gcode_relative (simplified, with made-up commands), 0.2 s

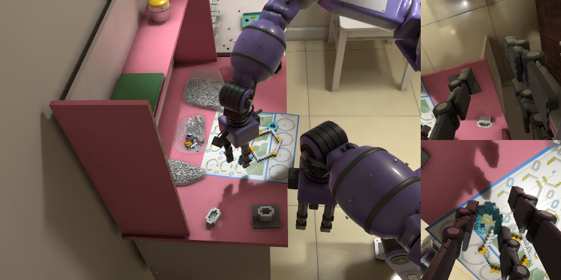R 636 24 97, 0 0 -100, 61 -79 1, 33. L 448 280 221, 0 0 -100, 7 100 0, 44. Camera 530 787 1074, 16 -64 -75, -99 -11 -12

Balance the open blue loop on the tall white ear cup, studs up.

T1 G91 G1 X-21.3 Y46.8 Z4.6 A0.0 B0.0 C-10.4 S31.3
